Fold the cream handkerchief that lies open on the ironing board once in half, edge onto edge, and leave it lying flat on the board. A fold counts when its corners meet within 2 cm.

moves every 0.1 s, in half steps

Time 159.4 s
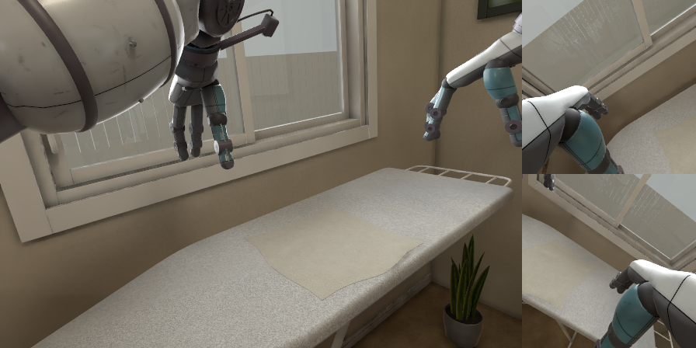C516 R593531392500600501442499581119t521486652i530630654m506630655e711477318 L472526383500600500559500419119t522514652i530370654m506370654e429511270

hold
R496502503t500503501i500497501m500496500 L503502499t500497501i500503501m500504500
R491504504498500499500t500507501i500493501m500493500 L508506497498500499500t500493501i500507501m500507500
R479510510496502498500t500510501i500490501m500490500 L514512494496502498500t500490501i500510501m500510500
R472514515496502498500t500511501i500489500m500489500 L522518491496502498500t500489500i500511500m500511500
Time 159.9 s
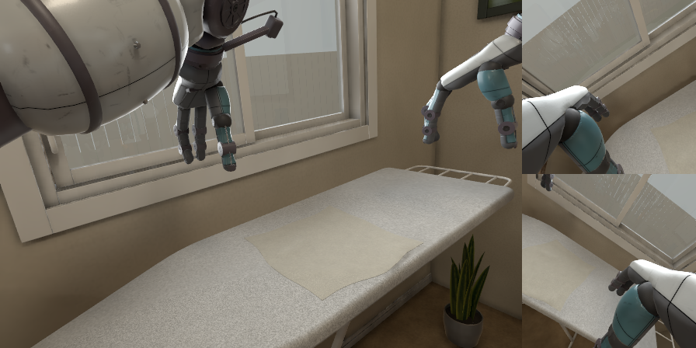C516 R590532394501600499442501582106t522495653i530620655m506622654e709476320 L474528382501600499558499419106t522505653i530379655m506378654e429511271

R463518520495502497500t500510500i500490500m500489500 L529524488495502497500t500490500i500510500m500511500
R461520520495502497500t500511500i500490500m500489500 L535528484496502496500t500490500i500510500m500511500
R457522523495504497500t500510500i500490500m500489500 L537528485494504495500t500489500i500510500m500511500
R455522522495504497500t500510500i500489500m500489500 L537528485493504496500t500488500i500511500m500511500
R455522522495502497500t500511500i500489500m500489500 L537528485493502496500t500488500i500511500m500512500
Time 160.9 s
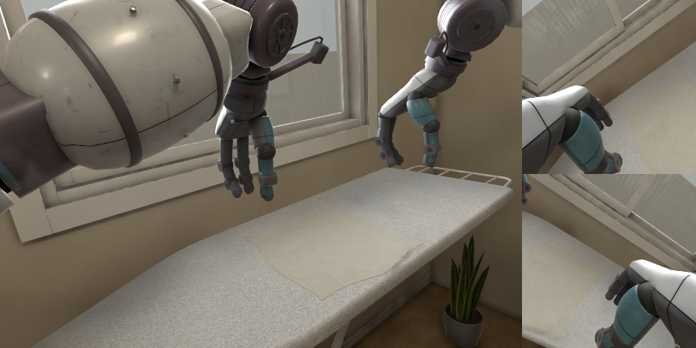C516 R568543404507599489447513583056t522519654i530596655m506595655e682461340 L493542374507599490554487417055t522479653i530405655m506404654e430517274

R457522523495502497500t500505499i500496499m500498499 L535528484493502496500t500496500i500504500m500502500
R463518520496502498500t500501500i500499500m500499500 L531524487495504497500t501486498i500509498m500504499
R470514516496502498500t500502500i500498500 L528520489497502496500t500499500i500501500m500501500
R477510511i500501500m500501500 L520512492497502496500t499504500i500496500
R487506507 L512508495i500494501
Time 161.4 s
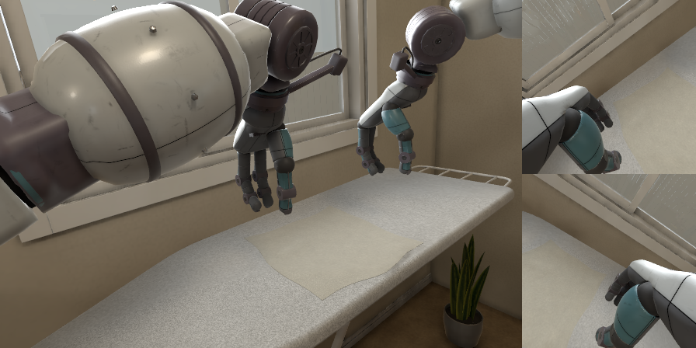C516 R560547408509598485448518584052t522521653i530594655m506595654e670457347 L500547371509599486552483416050t522477653i530407654m506406654e431520277

hold
R500500500 L503500499
hold
hold
R492510498502500501500 L502512505501500503500
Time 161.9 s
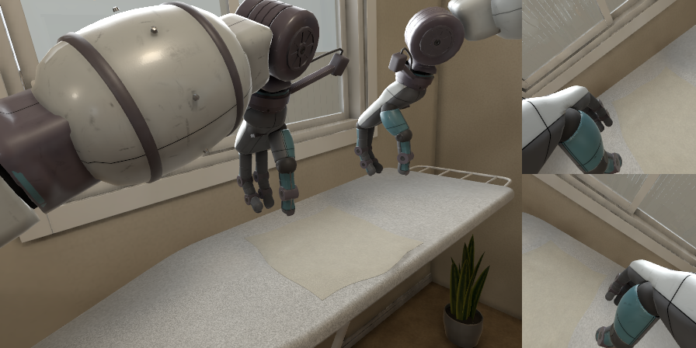C516 R560547408509599485448517584053t522521653i530594654m506595654e669457347 L500547371509598485552483416053t521479653i530405655m506406654e431521277

R482522495504500502500 L505524512504500504500
R468538493507500504500 L511542519508500506500
R457552492510500507500e469500518 L511554523511500505500e503522508
R453566492513500509500e473516531 L512570526514498507500e503528508
R457574492515500510500e471520535 L512576526516498508500
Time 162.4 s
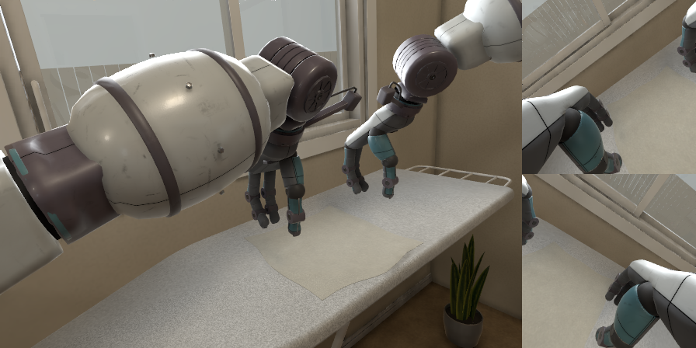C516 R552557407505600492448510585053t522521653i530594654m506595654e663457351 L502558376504600492553491415053t521479653i530405655m506406654e432525279

R467574495513500509500 L512576520513500509500
R479570496510500507500 L509568513510500507500
R489558499506500505500 L503552508
R496540500 L502538505
R500520500504500502500 L501518503502500501500
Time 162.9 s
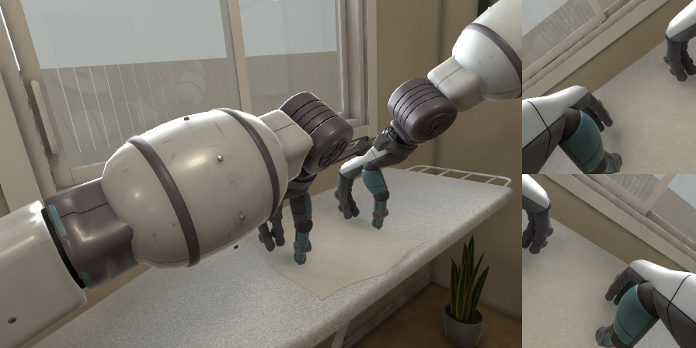C516 R546573407500600499447501585053t522521653i530594654m506595654e658462358 L503573380500600499553500415053t521479653i530405655m506406654e433534280

R500506500502500501500
hold
R500500500
L500502500
hold
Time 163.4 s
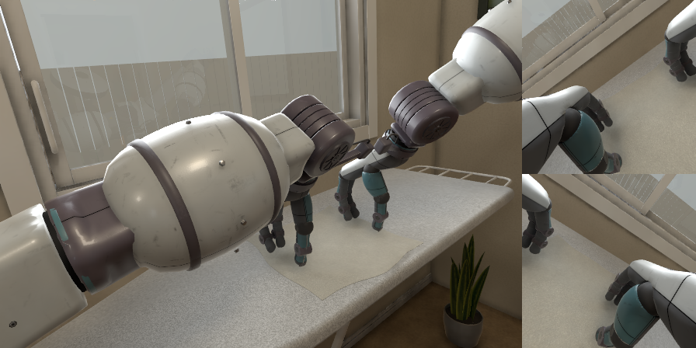C516 R546574407500600500447500585053t522521653i530594654m506595654e658462358 L504574380499600500553500415053t521479653i530405655m506406654e433534280

hold
L500500500
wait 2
L500502500
R500502500 L500504500
R500506500 L500506500
R500508500 L500508500
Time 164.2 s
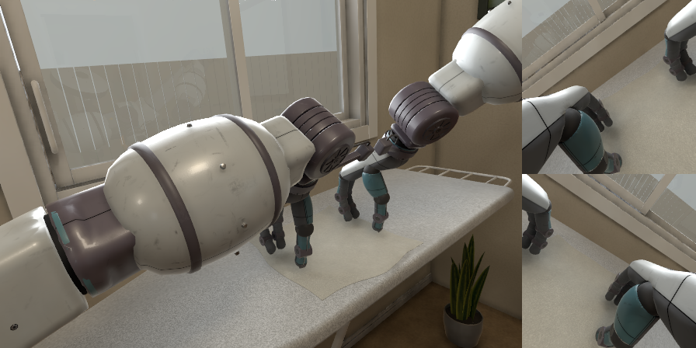C516 R546574407500600500447500585053t522521653i530594654m506595654e658463358 L504575380499600500553500415053t521479653i530405655m506406654e433535280

R500508500 L500508500
R500506500 L500506500
R500506500 L500506500
R500506500 L500506500
R500506500 L500506500
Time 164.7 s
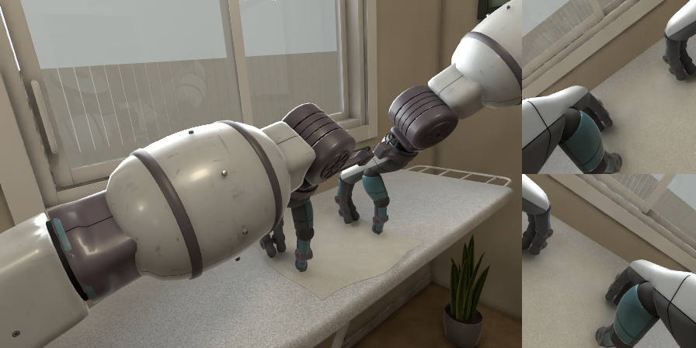C516 R546575407500600500447500585053t522521653i530594654m506595654e658463359 L504577379499600500553500415053t521479653i530405655m506406654e433536280

R500508500 L499506502
Rm500500501 L499508502
L499508502
R500506500m500499501 L500508500m500499500
Ri500501501
Lt500500501
hold
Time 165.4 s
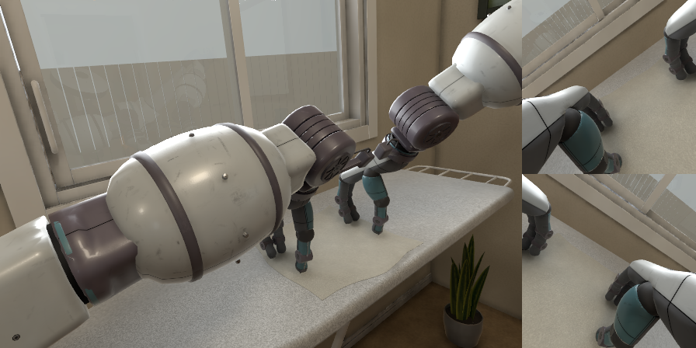C516 R546575407500600501447499585053t521521653i530594655m506595655e658464359 L504577379499600500553501415053t521479653i530405654m506406654e433536280

Lt501500501
Ri500500499
hold
hold
R500508500 L499508502500500500500
R500508500500500500500
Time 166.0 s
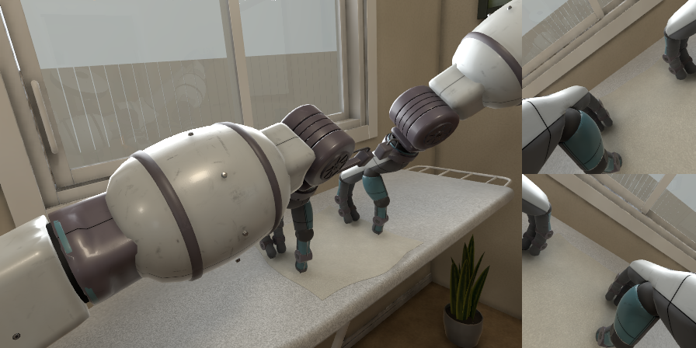C516 R546575407500600501447499585053t521521653i530594654m506595655e658464359 L504577379500600499553500415053t521478653i530405654m506405654e433536280

Lt501501500
L499508502500500500500
hold
Rm500500499
R502506501 L500506500i501500500m499499501
hold
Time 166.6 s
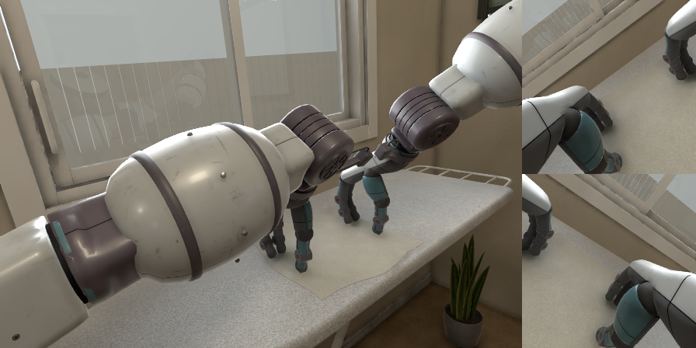C516 R546575407500600501447499585052t521521653i530594654m506595654e658464359 L504577379500600500553500415053t521479653i530406654m506406654e433537279

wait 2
Rm500500501
R499506502 L500508500m501500500
R499506502500500500500 Li499499501
hold
L499508502
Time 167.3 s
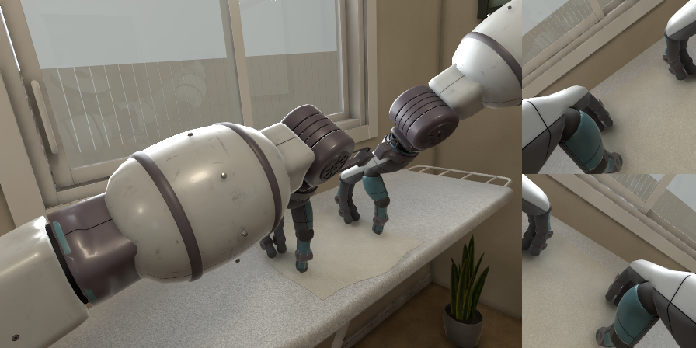C516 R546575407500600501447499585052t521521653i530594654m506594654e658464359 L504577379500600500553500415053t522479653i530406655m506405655e433537279

R500508500m500501500
L499508502498500499500i500499500
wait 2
Rt501500500
Li500498500
Rt502500500m500501501
hold
Li500498500
hold
R501506503 Lt500500499
Rt501503500i500498500m500497500 Lt500497500i500503500m500503500
Rt500505500i500496500m500495500 Lt500495500i500505500m500505500
R500508500
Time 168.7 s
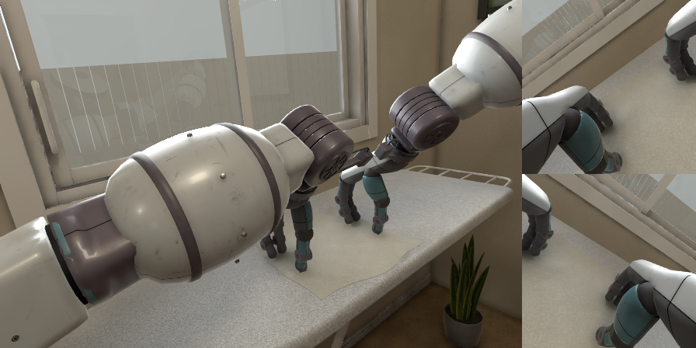C516 R546575407500600501447499585050t521522653i530593654m506593654e658464359 L504577380500600500553500415051t521478653i530407655m506407655e433537279

Rt500505500i500496500m500495500 L500508500t500495500i500505500m500505500
Rt500505500i500496501m500495500 Lt500495500i500505500m500505500
Rm500495500 Li500505500m500505500
R501506503t501505500i500496500m500495500 Lt500495500i500506500m500505500
Rt500505500i500494500m500495500 Lt500495500i500506500m500505500
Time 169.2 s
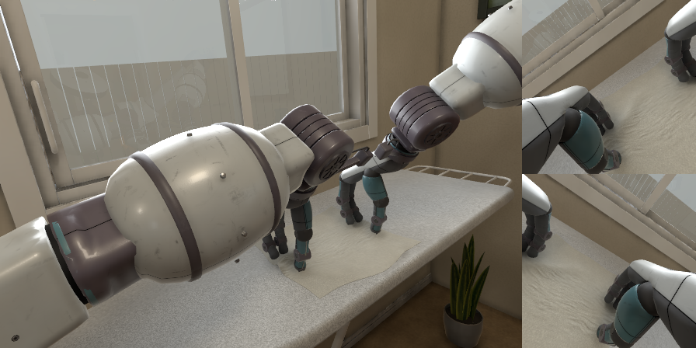C516 R546575407500600501447499585040t521526654i530588655m506585654e658464359 L504577380500600500553500415040t521474654i530412655m506415655e433537279

R501508503t500505500i500494500m500495500 Lt500494500i500506500m500505500
Rt500506500i500494500m500495500 Lt500494500i500507500m500505500
Rt500506500i500493500m500495500 Lt500494500i500507500m500506500
Rt500506499i500492499m500495500 Lt500493499i500508499m500506499
Rt500507499i500497499m500495500 L500508500t500493499i500509499m500506499
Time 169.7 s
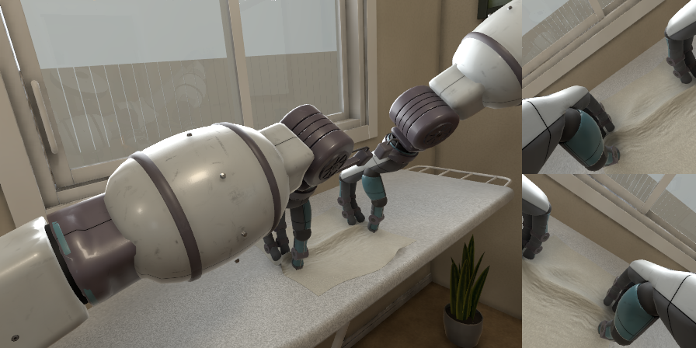C516 R546575407499600501447499585026t521532653i530581655m506578655e658464359 L504577380500600500553500415025t521468654i530421655m506424654e433537279

Rt500506500m500495500 Li500508499m500505499
Rt500505500m500495500 Lt500499500i500506500m499504501
Rt500499500m500494500 Li500506500m499504501
Rm500494499 Li500506500m500504500
R501506503m500494499 Li500507500m500506500
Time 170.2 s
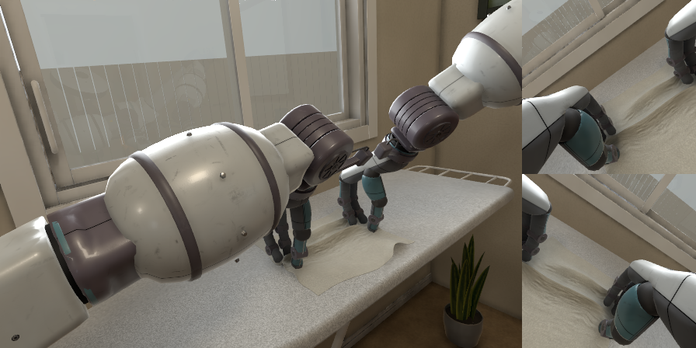C516 R546575407500600500447500585022t521533653i530580654m506571655e658464359 L504577380500600500553500415017t521466654i530428655m506430655e433537279

Rm500494499 L500510500i500507500m500506500
R502506501m500495500 Li500508499m500505500
Rm500495500 L501508498i500509498m500506499
R500508500m500494499 Lt500494499i500506498m500502499
Rt500501500m500493499 Lt500489498i500506498m500502499
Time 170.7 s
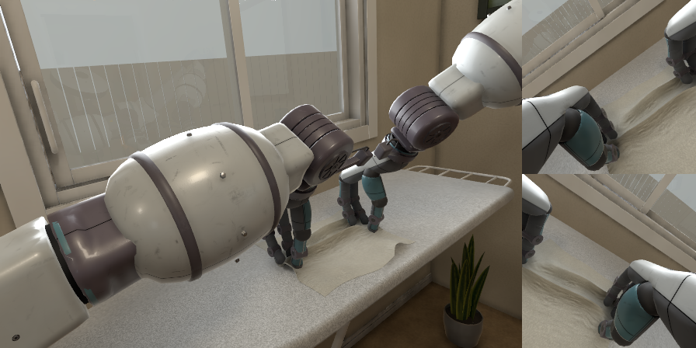C516 R546575407500600501447499585021t521532653i530580654m505566655e658464359 L504577380500600500553500415008t521465653i530437654m506437654e433537279

R502508501t500504499m500498499 Lt501485497i499507497m501503498
Rt501509498i500496499m501498498 Lt501486497i499507498
Rt501514497i500493498m501497497 L499508502i499507498m500503499
R501506503t501514497
Lt501489497i500507497m500503499
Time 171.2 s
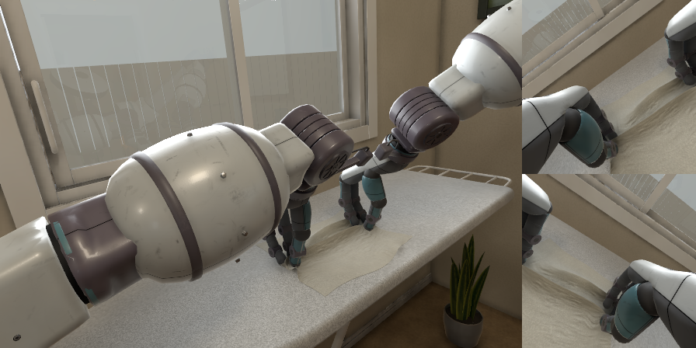C516 R546576407500600500447500585004t523544651i529574653m506562653e658464360 L504577380500600499553499415000t522459653i529439654m506439653e433537280

Ri500498500m500498500 Li500507497
Rm500498500
Rt500503500
Rt500504500i500498500m500497500
Rm500497499
Rt500505499i500497500m500496499
Rt500506499m500495499 L497506501
R501498503i500497499 L498500499
R501488503498500499500t500507498i500497499 L498492499
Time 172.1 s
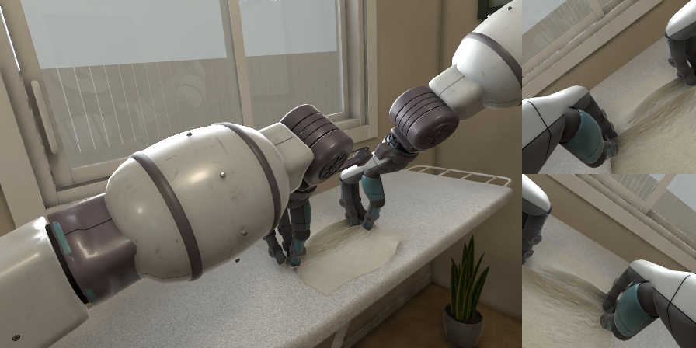C516 R546575407500600501447499585000t523545652i529571653m506561655e658464359 L504577379500600499553499415000t522459653i530439654m506440653e433537279

R503478504t500507498i500496499 L496480498
R503472504 L496472498502500501500
R504474502 L496474498
R502482501 L498482499
hold
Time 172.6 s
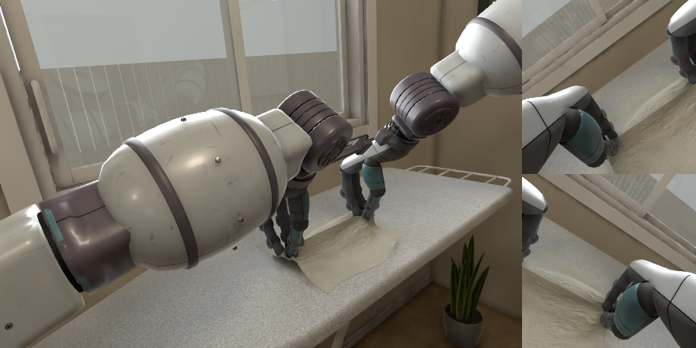C516 R547570407500600500447500585000t523546652i530569653m506560655e659461357 L503572379500600500553500415000t522458653i530439654m506440653e433534279

hold
hold
hold
R504486497496500498500 L503486495498500499500
R506468492495500497500 L505468489495500497500
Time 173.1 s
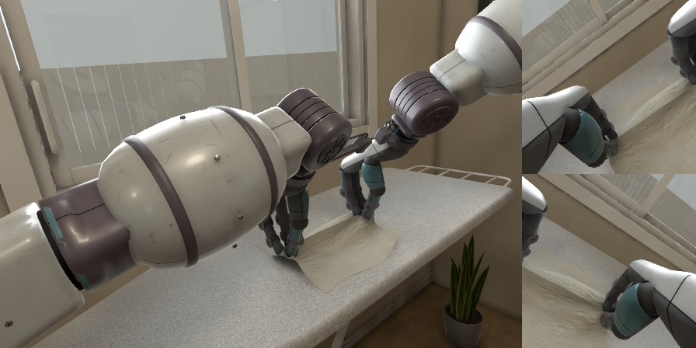C516 R547570407500600500447500585000t523546652i530569653m506560655e659461356 L503572379500600500553500415000t522458653i530439654m506440653e433534279

R510444485492500494500 L509444482492500494500e503464504
R515428479488498492500 L514428476488500492500
R517418475487498491500 L515416474487500491500
R517416475486500493500 L517418475486502493500e511452510
R516418477487500491500 L514418476486500493500e505426498
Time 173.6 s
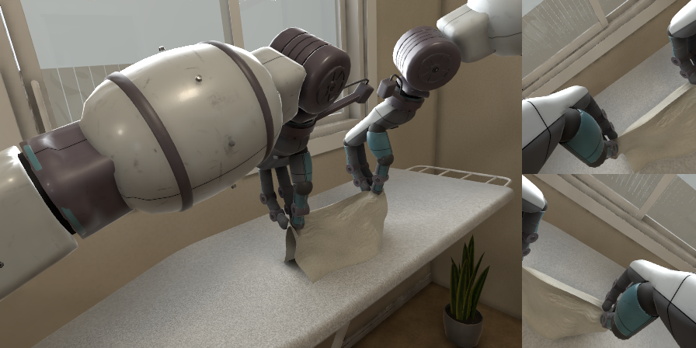C516 R551552401506599490447511584000t523546652i530569653m506560655e664456349 L507554373506599490553489416000t522458653i530439654m506440653e434525281

R515420479487500491500 L513420475486500493500e507414495
R512434481488500492500 L511434479488500492500e507416490
R509454487491500496500 L507456486492500494500e504436488
R501486503493500496500 L499486502495500497500e504464496
R492514516494500495500 L490516515495500497500e502496501
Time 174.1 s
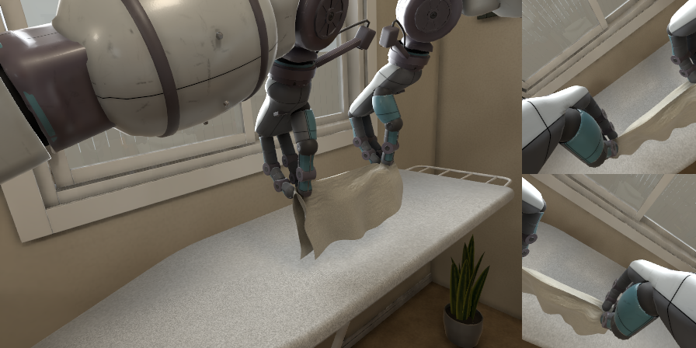C516 R553539397511598482448521583000t523546652i530569653m506560655e667454345 L510540369511598482552479417000t522458653i530439654m506440653e435508279

R482538531492500494500 L480540530491500496500
R474554538490500493500 L471554539490500493500
R473560545491500496500 L470560546492500494500
R473560545493500496500e460540558 L470560546494500495500
R476558544495500497500e465546556 L473560545493500496500
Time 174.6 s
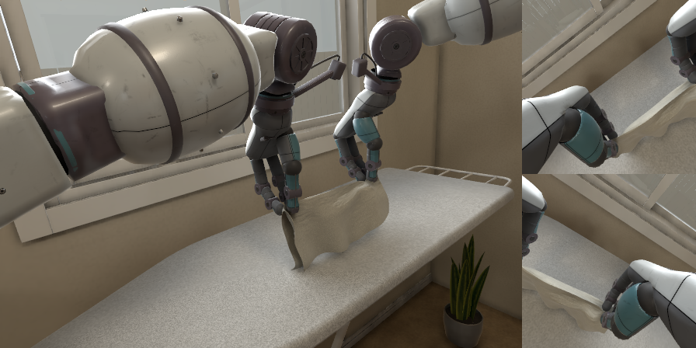C516 R548549405515596476449529581000t523546652i530569653m506560655e655458356 L505550377515596476551471419000t522458653i530439654m506440653e436515282

R476560544495500497500 L473560545495500497500
R474558547497500496500e454532542 L473562545496500498500
R469554547497500496500e462548548 L469556545497500496500
R471552548e464548545 L467552548
R472550551497502501500 L468552551
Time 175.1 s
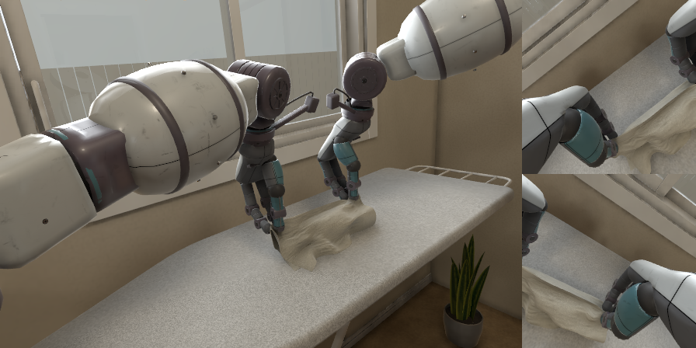C516 R541562416519594471450534579000t523546652i530569653m506560655e645469368 L498564387518594471550466420000t522458653i530439654m506440653e439522287

R470546554e456536534 L469548554500500500500
R467540553e465550538 L466544550
R473532545e473544531 L471534544
R483524534502500501500e479528519 L479524532
R492512516 L489514517
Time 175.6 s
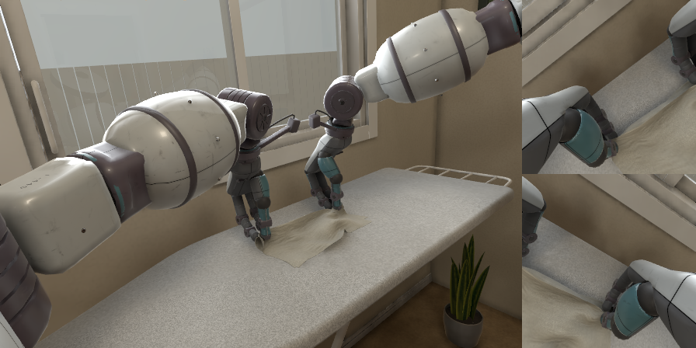C516 R534573428518594470450535579000t523546652i530569653m506560655e636478375 L490574400519594470549465421000t522458653i530439654m506440653e443527291

Rt499507498
hold
hold
hold
hold
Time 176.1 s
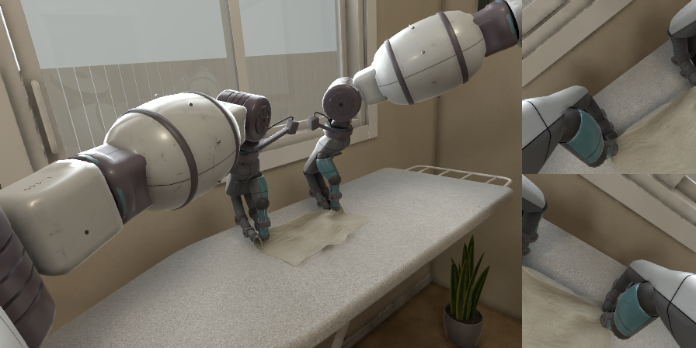C516 R533573428518594470450535579000t523546652i530569653m506561655e636478375 L490575401518594471550465420000t522458653i530439654m506440653e443527292

R501498503
R500498504t499503499i500501500m500500498 L497500501t500493498i500503499m500498501
R499496506t498493500i500510501m500512500 L496498503t499503500i500488502m499486502
R498496508t498484502i500518502m500524500 L497496505t499512500i500478501m500475502
R499494506503500499500t498481502i500518502 L497496505502500501500t499516501i500474500m500479501
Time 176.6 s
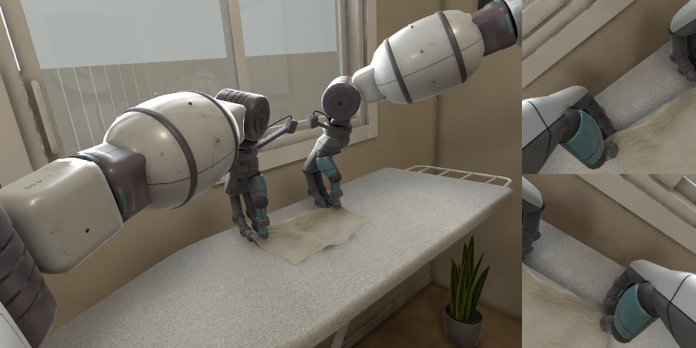C516 R533573430518594471450535580021t522537653i530581654m506576655e636478375 L489574401518594471550465420019t521464653i530425655m506423655e443527292

R498494504m500513499 L500496504t500512501m500487500
R500484500t500494500m500508499 L500486500m500492500
R499474497504500502500m500505500 L503474499503500504500
R505458494504500504500 L504458493506500505500e494470490
R513448487508500506500 L505446482508500506500e487466482
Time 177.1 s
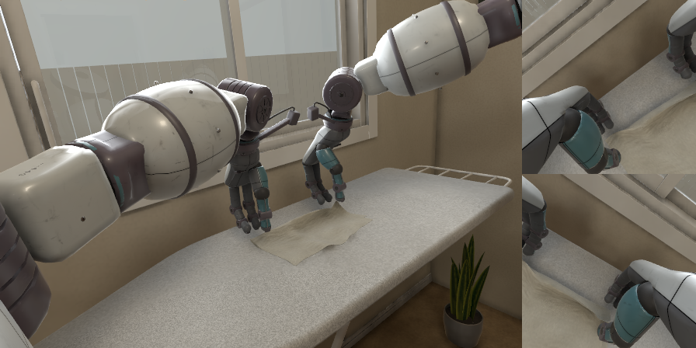C516 R533568430517595473450532580040t521528653i530588655m506588654e637476374 L489570401516595473550468420040t522472653i530412655m506412655e443524291

R530444481512500508500 L502442465513500506500e476468472
R539452477514500507500 L504454453513500506500e468478461
R538464479510500507500 L500466455513500506500
R528478485506500505500 L501480467506500505500
R517494493504500502500 L499492484503500504500
